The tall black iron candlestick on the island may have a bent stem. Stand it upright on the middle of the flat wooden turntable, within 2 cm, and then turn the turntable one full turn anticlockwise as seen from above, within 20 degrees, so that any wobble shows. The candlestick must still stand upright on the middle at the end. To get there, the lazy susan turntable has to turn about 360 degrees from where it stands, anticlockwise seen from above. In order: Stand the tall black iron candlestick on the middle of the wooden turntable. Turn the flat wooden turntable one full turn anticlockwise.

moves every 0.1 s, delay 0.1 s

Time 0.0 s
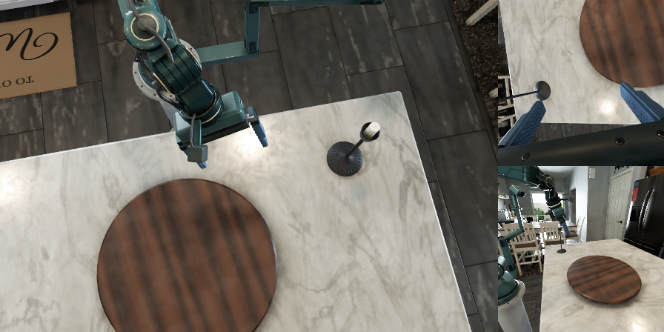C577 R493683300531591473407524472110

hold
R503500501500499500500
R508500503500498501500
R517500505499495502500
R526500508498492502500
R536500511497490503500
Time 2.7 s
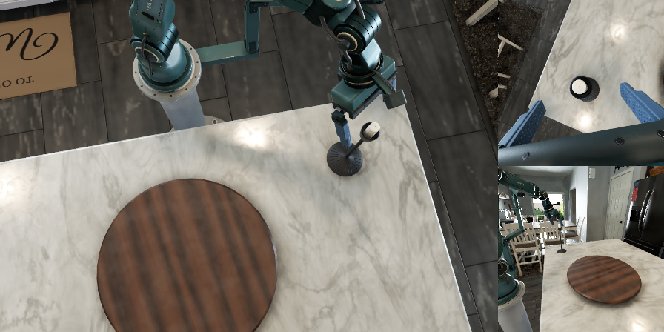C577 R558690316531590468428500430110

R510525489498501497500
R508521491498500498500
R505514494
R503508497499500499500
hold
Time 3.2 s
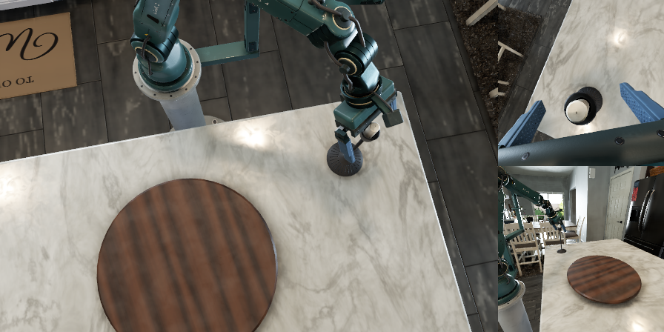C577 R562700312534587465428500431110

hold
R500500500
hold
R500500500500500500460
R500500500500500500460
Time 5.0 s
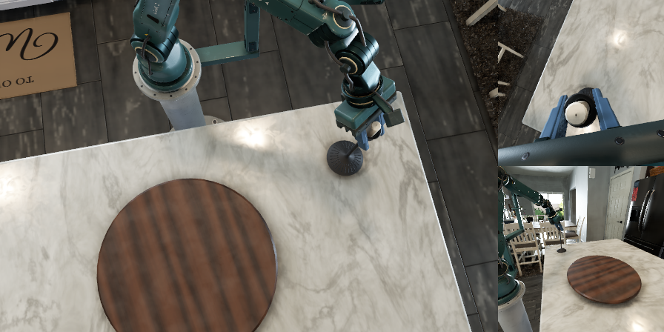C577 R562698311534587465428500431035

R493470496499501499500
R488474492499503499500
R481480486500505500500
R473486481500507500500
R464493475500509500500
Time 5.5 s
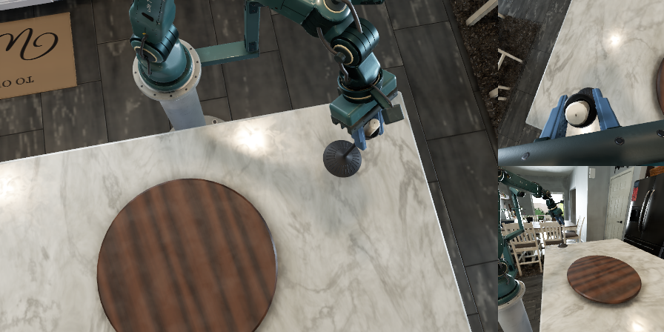C577 R556685307532587463424500435035

R457497471500511500500
R454499469500512500500
R454500469500512500500
R454500469500512500500
R454500470500512500500
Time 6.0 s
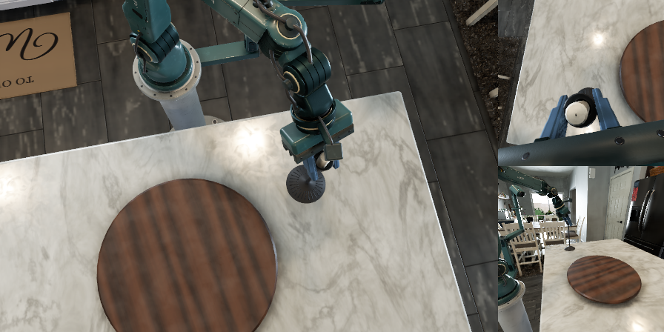C577 R530684289523587456411500454035

R453499469500513500500
R454500469500513500500
R454500469500513500500
R454500469500514500500
R454499469500514500500
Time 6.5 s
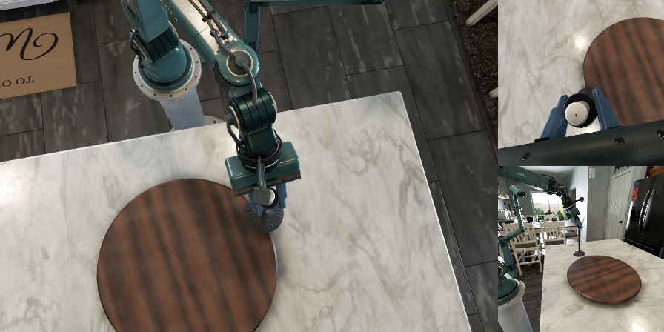C577 R507685273513587453403501474035

R454500470499513501500
R454501470499512501500
R454502470500512500500
R454504470500512500500
R457506472500511500500
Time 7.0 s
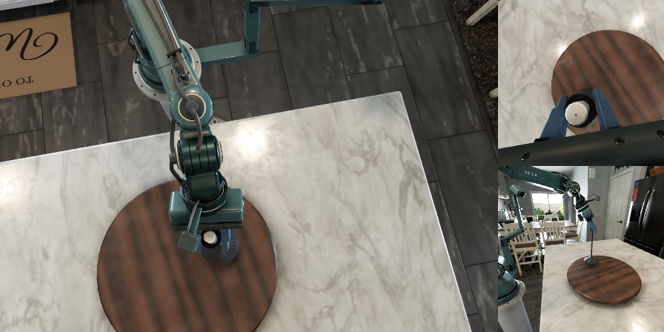C577 R482686256501587451400500498035

R464508476500510500500
R471508481500508500500
R481506488500505500500
R489504493
R495502497500501500500
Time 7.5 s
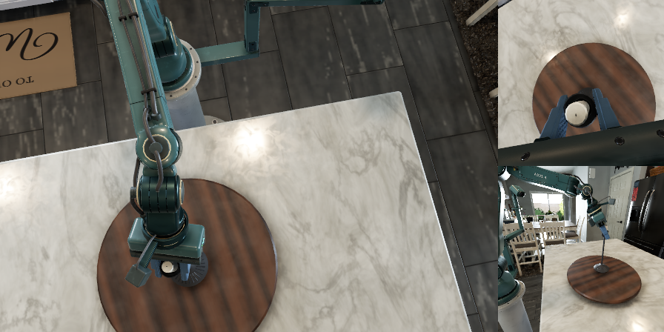C577 R466690245494587451401500512035

hold
hold
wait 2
R500500500
R500502500
R500505500
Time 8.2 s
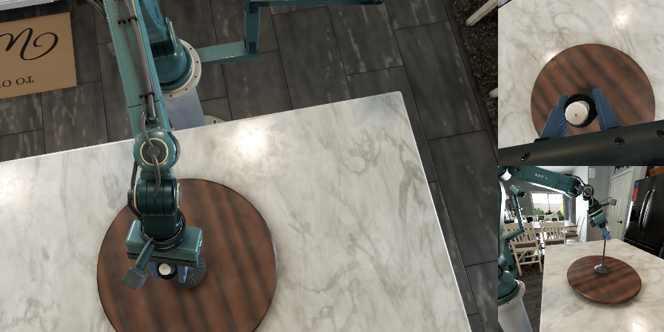C577 R465691245494587451401500513035

R500505500
R500505500
R500505500
R500505500
R500499500
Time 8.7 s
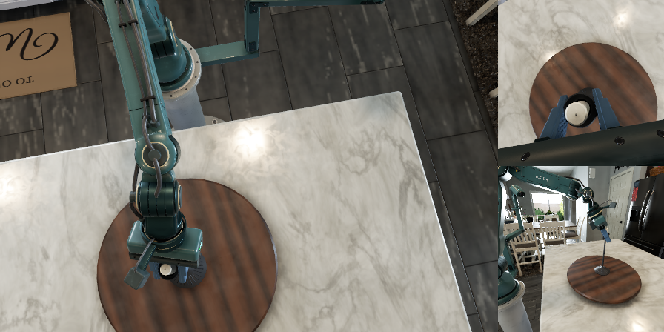C577 R465693245494587451401500513035

hold
hold
hold
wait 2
R500500501
R500501501
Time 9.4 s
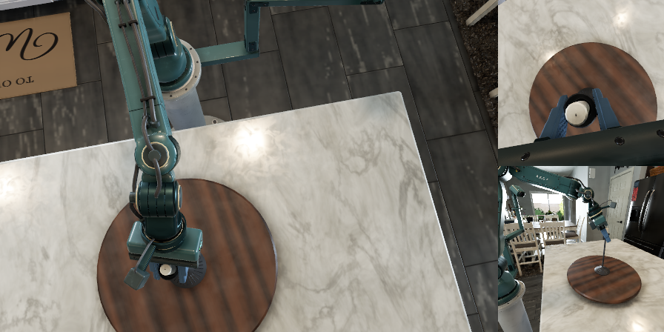C577 R465693245494587451401500513035

hold
hold
R500499500
hold
hold
hold
R500500500500500500537
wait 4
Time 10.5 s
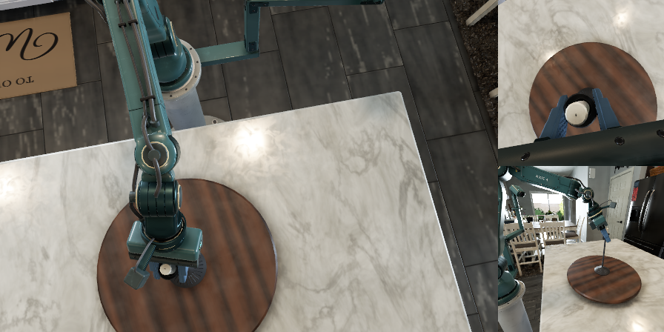C577 R465693245494587451401500513040

hold
R500500502
R501501507500499500500
R503502514500497500500
R506502523500495500500
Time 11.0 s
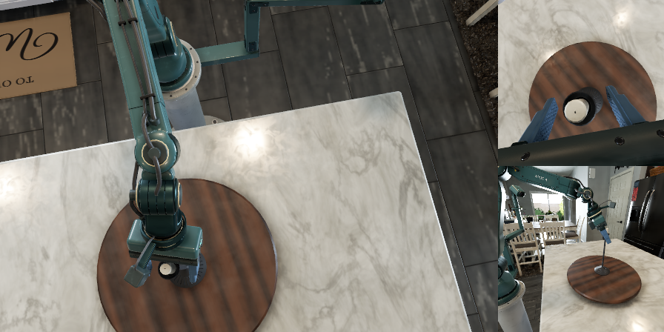C577 R466693247495587451401500512072

R510504528500494500500
R516508528500493500500
R525514523501492499500
R535520518501491498500
R539526513502492497500
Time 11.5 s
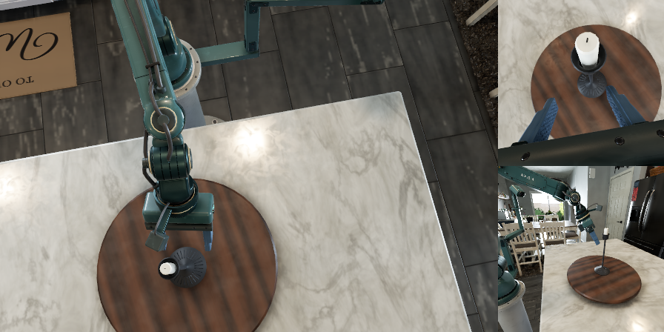C577 R473697260501587451400501500072

R539529509502493497500
R535531503502494497500
R529532497501495497500
R524535490500496498500
R519538483499498499500
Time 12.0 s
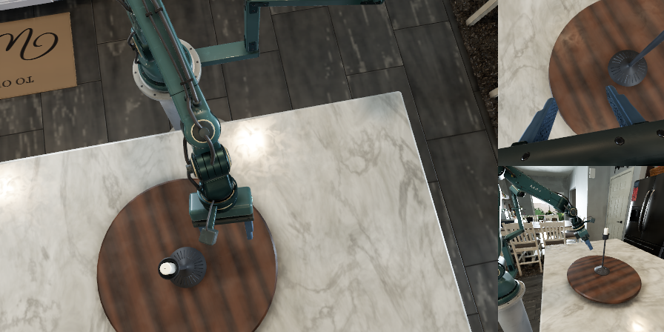C577 R492713263511588454401506488072

R514539479498499499500
R509536478
R505529480498500499500
R503519486
R501510492499501500500
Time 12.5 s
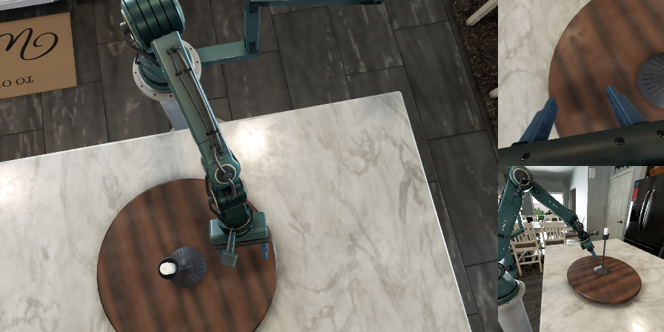C577 R499732253513587452401507486072

R500504496
hold
hold
R500499501500500500460
R500501501500500500460
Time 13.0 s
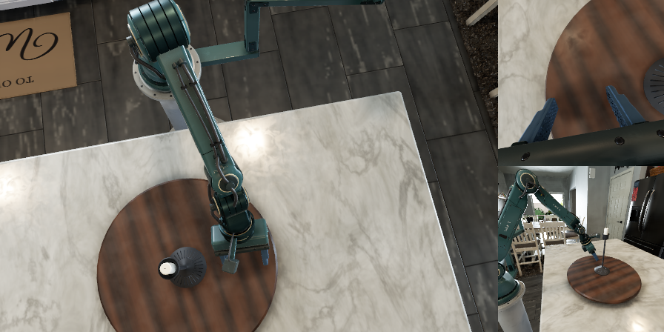C577 R500735250513586451401507486072

R500504500500500500460
R500506500500500500460
R500506500500500500460
R500506500500500500468
R500506500
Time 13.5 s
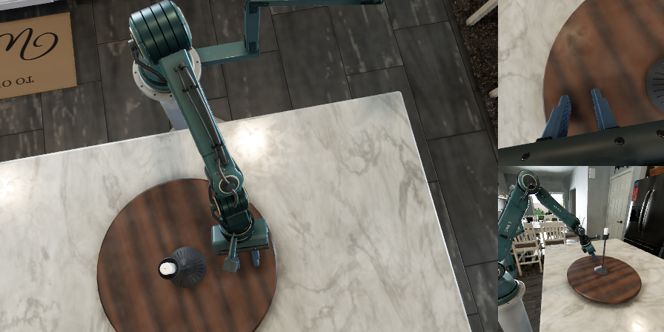C577 R500737251513586451401507486032

R500506500
R500506500
R500506500
R500500501
hold
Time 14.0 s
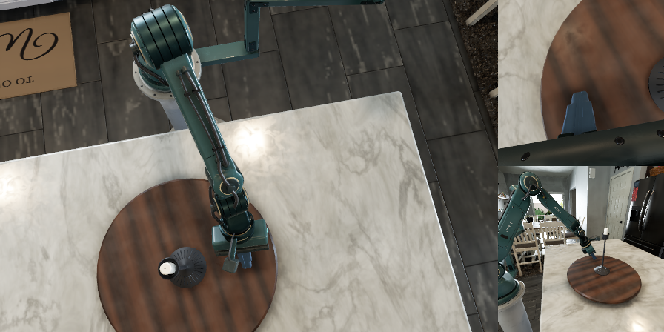C577 R500739250513586451401507486000

hold
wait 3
R499501500
R499502501500499500500
R498502505
R497502510
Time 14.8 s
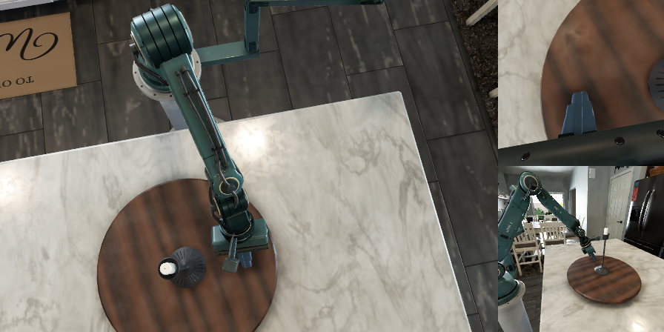C577 R500739251513586451401507486000

R495502518502499500500
R491502527503499501500
R485502534503500501500
R479502538503501501500
R472502538504503501500
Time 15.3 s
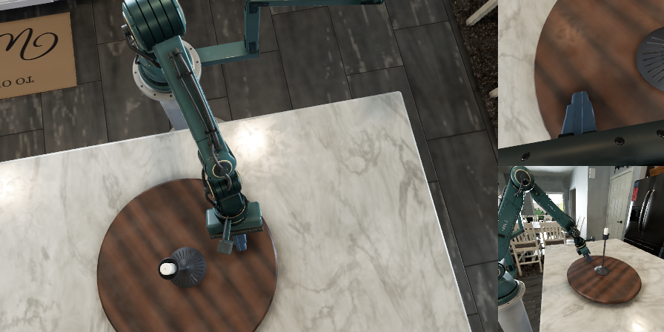C577 R496739262513588454401507485000

R466502535504505501500
R461502529504507501500
R458502522504509501500
R454502516503512501500
R453502510502513500500
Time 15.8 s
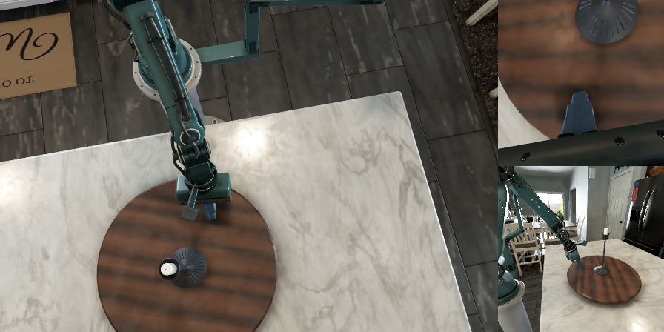C577 R477739278507590458400506496000

R452502503502514500500
R451502496501515500500
R452502489500514501500
R455502482500513501500
R458502475499512501500
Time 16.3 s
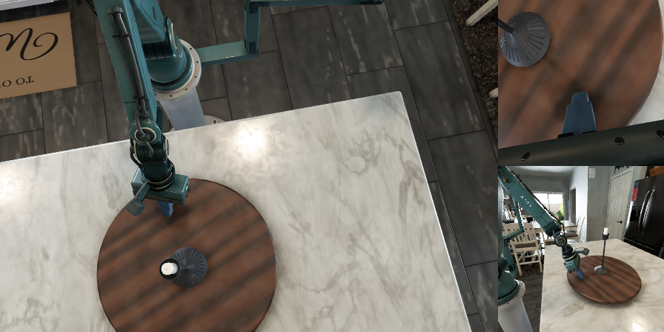C577 R451739278497591458402506521000

R462502469498511501500
R468502465498508501500
R473502460497506501500
R480502456496504501500
R487502456497502501500
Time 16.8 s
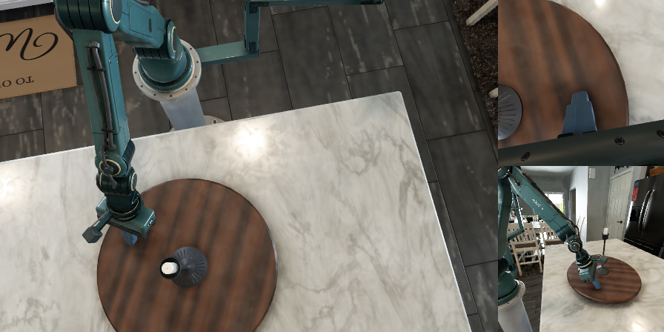C577 R433739260489589456407507537000

R494502461497500501500
R498502468497499502500
R500502477
R501502485
hold
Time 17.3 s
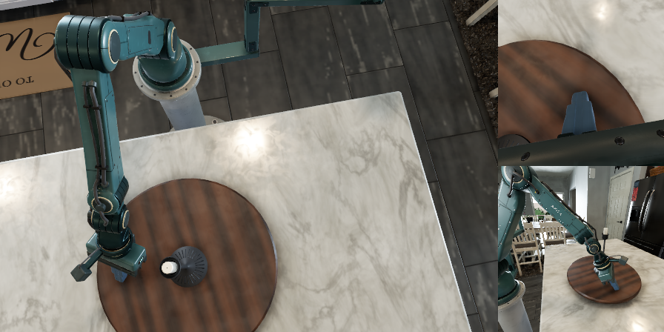C577 R430739242487586451407507537000

R500502497
hold
hold
R500497500
R500491501
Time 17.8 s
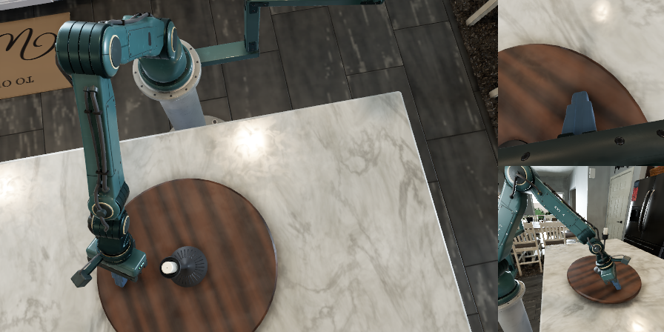C577 R430739240487586451407507537000

R500485503
R500483509
R501487520501500499500
R504494531503500499500
R510498540504499499500
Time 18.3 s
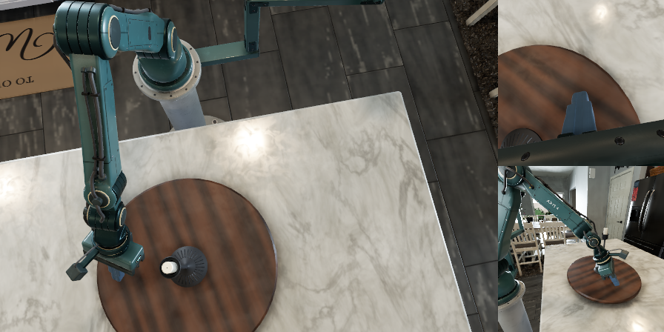C577 R430732245487587452407507537000

R517500546504497499500
R526500545504495499500
R534500541504492499500
R542501535503489499500
R547501528502487500500
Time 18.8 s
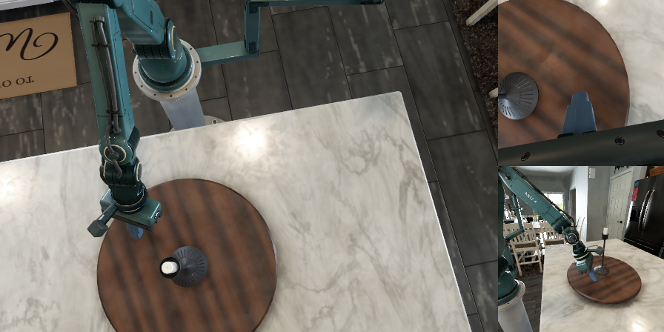C577 R441732268492590457405506531000

R551500519502485500500
R554500511501484500500
R555500502500485499500
R554500494499486499500
R552500484498487499500
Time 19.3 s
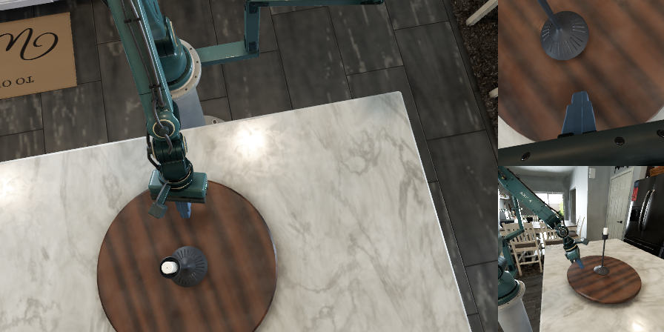C577 R468732277503591458400506505000

R549500476497489499500
R543500468497492499500
R536500464496494499500
R527500464496497499500
R518502468497499499500
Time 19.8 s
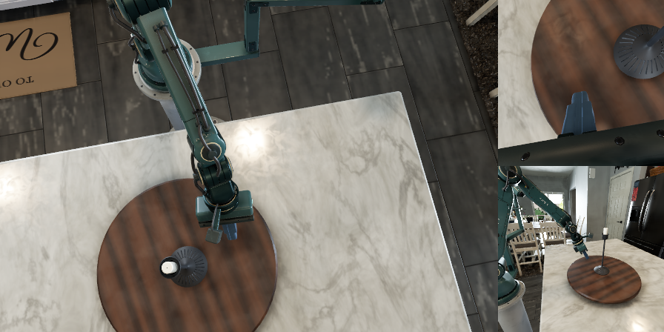C577 R493732264512588455401506486000

R510507476498500499500
R505513484498500499500
R502514491
R500512496
R500508499
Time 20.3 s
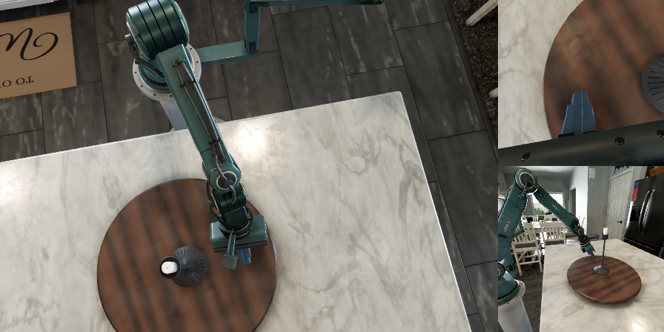C577 R499737252513586452401507485000

R500505501
R499503505
R498502510501500500500
R495502518502500501500
R491502526503499501500
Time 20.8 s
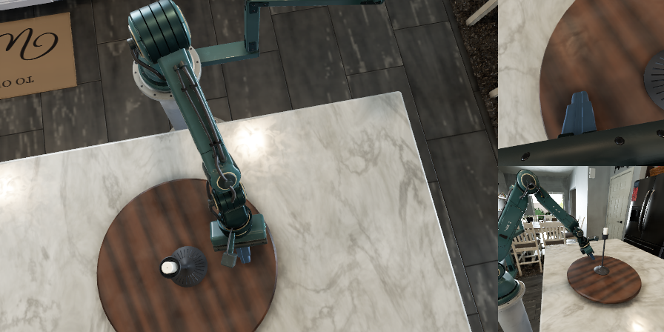C577 R499739254514586451401507485000

R484502534503500501500
R478502538504501501500
R471502537504503501500
R466502534504505501500
R460502529504508501500
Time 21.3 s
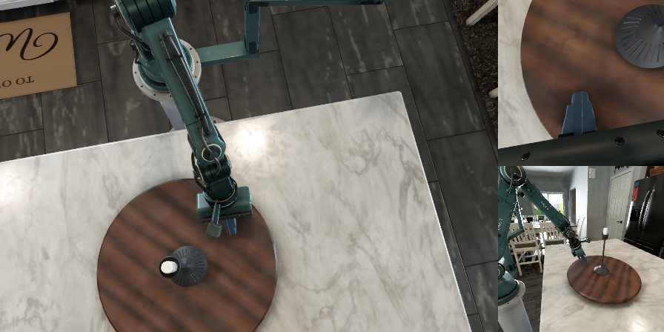C577 R489739270512589456401506487000

R457502522503510501500
R455502515503512500500
R453502509502513500500
R451502502501514500500
R452502495501514500500
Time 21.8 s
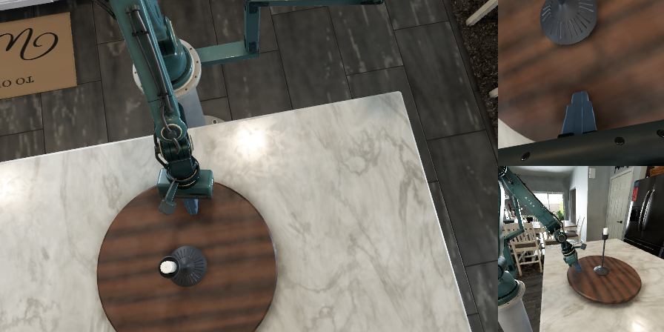C577 R466739280503591458400506506000

R453502487500514501500
R456502481499513501500
R459502475499512501500
R463502470498510501500
R468502464497508501500
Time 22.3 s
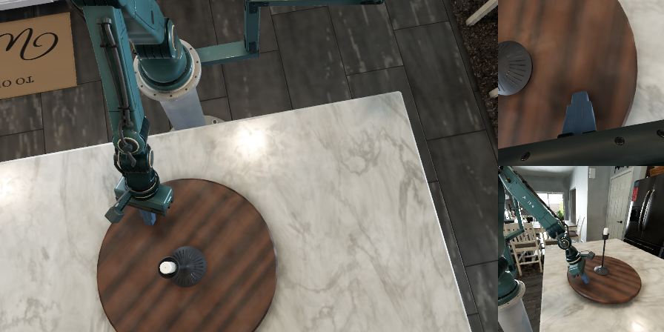C577 R442739272493590458405506530000

R474502460497506501500
R481502457497504501500
R487502456497502501500
R493502461497500501500
R498502467498499501500
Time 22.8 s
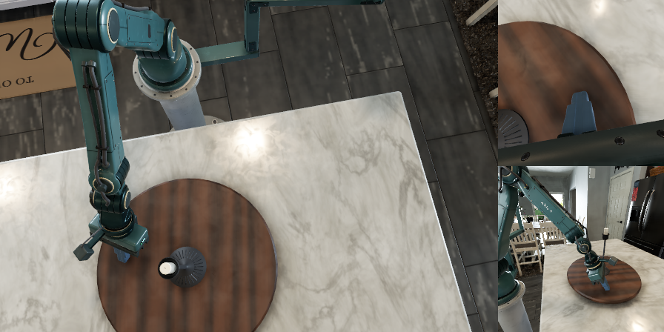C577 R430739251487588453408507538000

R500502478499499501500
R501501486499499501500
R501500493
R500497497
R500492499
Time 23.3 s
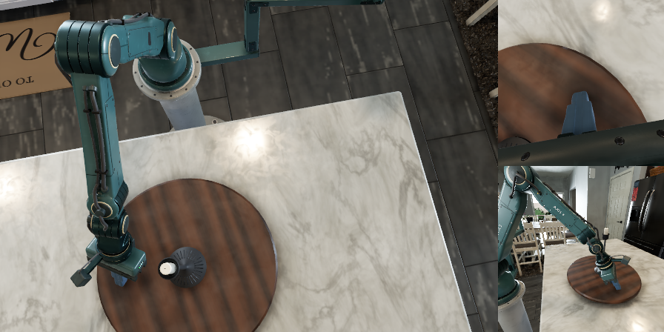C577 R430739240487586451407507537000

R500487499
R500487499
R500488499
hold
R500498500
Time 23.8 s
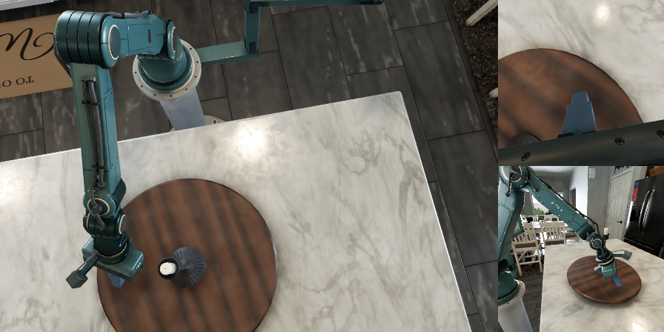C577 R430733240487586451407507537000

hold
hold
R500497503500500500540
R499492507500501500540
R498484513500501500540
R497477519500501500540
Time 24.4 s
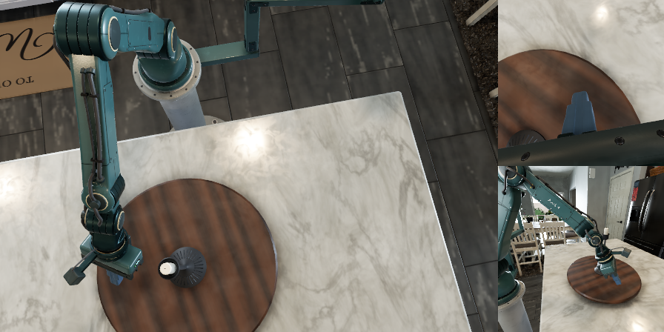C577 R430730242487586451408507538000

R497471525500501500540
R496467529500502500540
R497468527500502500540
R497474522500502500540
R498483515500501500531
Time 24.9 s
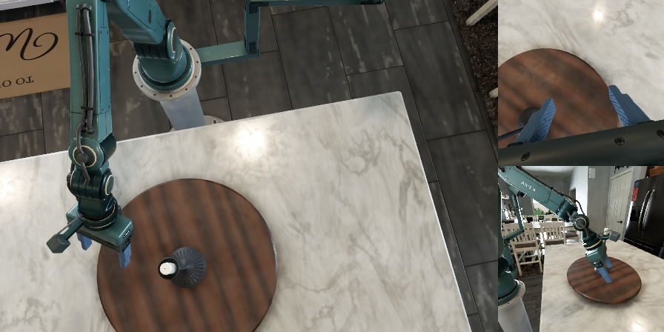C577 R428714256485586451409507540089

R499489509
R500495504
R500499501
hold
hold
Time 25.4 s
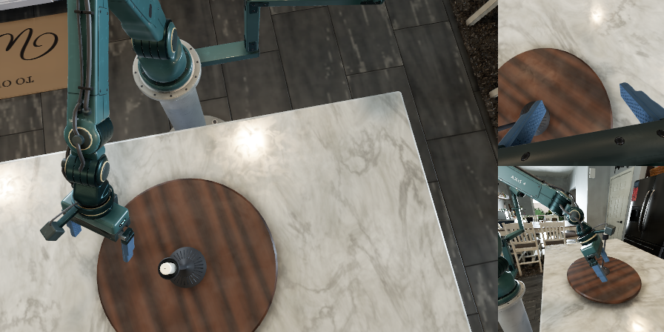C577 R427710259485586451409507541110

hold
hold
hold
hold
hold
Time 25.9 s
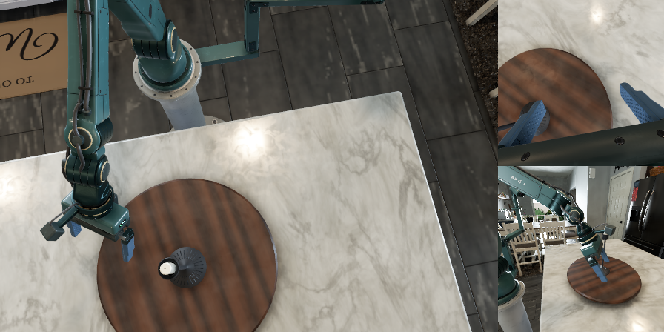C577 R427710259485586451409507541110

done
